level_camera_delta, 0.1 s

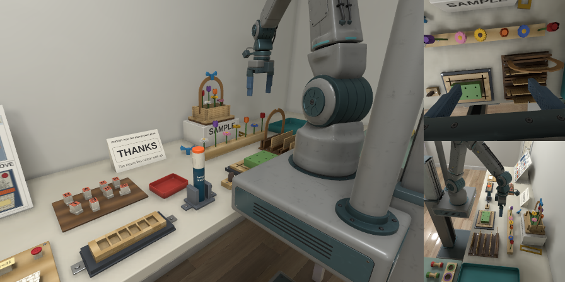R 193 123 926, 0 100 0, 75 0 66, 110. Base. Camera 385, 0 34 94, 100 0 0

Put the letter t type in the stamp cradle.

R494501495500500500460 B500500500
